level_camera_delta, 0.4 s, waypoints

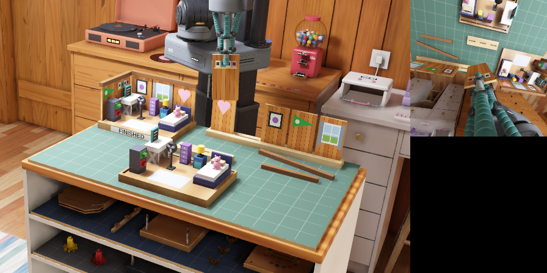R 89 403 1541, 7 100 -2, -88 5 -47, 11. Base. Camera 681, 3 38 92, 100 -7 0

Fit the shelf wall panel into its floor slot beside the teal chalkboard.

R413513451493452495497
